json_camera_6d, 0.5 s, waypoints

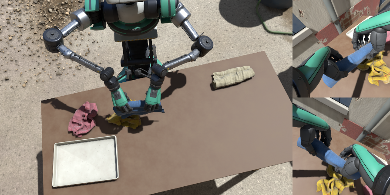R -90 43 1290, 34 38 86, 22 86 -47, 32, tips 17 20 125, 21 68 126, 4 66 126, -12 62 122, -27 61 110. L 1 40 1284, -18 42 89, 13 -89 44, 37, tips 16 -15 125, 20 -68 126, 4 -66 126, -12 -63 122, -28 -60 109. Base. Camera 2154, -7 -42 -91
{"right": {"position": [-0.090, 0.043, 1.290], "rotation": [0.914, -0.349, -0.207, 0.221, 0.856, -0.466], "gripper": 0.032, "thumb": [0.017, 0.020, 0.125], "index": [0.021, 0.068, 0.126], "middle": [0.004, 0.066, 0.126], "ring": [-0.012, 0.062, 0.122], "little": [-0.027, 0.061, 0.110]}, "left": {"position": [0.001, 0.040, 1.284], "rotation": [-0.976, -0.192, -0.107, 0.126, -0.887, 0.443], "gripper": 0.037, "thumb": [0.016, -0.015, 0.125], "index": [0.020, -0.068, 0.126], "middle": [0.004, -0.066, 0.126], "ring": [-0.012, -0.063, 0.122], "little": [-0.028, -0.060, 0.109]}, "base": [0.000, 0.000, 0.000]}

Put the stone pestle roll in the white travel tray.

{"right": {"position": [-0.091, 0.043, 1.290], "rotation": [0.915, -0.348, -0.206, 0.221, 0.857, -0.466], "gripper": 0.017, "thumb": [0.018, 0.050, 0.116], "index": [0.020, 0.053, 0.121], "middle": [0.004, 0.057, 0.123], "ring": [-0.012, 0.058, 0.120], "little": [-0.027, 0.061, 0.110]}, "left": {"position": [0.001, 0.039, 1.283], "rotation": [-0.976, -0.190, -0.106, 0.125, -0.888, 0.443], "gripper": 0.022, "thumb": [0.017, -0.047, 0.117], "index": [0.020, -0.051, 0.121], "middle": [0.004, -0.056, 0.123], "ring": [-0.012, -0.058, 0.121], "little": [-0.028, -0.060, 0.109]}, "base": [0.003, -0.014, 0.002]}
